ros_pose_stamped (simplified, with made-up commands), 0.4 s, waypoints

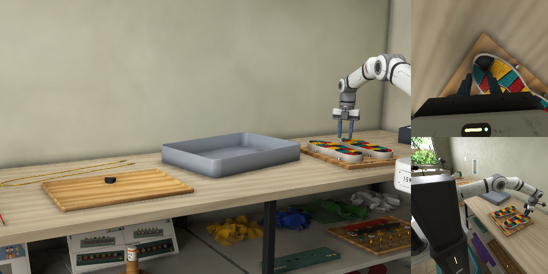R -193 -702 66, 0 -1 -100, -60 80 -1, 35. Base. Camera 1447 1017 492, -47 -86 -19, -88 48 1
pose: {position: {x: -0.1934, y: -0.7019, z: 0.0657}, orientation: {x: 0.314, y: -0.949, z: 0.004, w: 0.001}}
gripper: {position: 0.0349}
base: {forward: 0.0000, left: 0.0000, turn_left: 0.000}

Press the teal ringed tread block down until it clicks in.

pose: {position: {x: -0.1908, y: -0.7055, z: 0.0597}, orientation: {x: 0.315, y: -0.949, z: 0.005, w: 0.001}}
gripper: {position: 0.0129}
base: {forward: 0.0001, left: 0.0000, turn_left: 0.000}
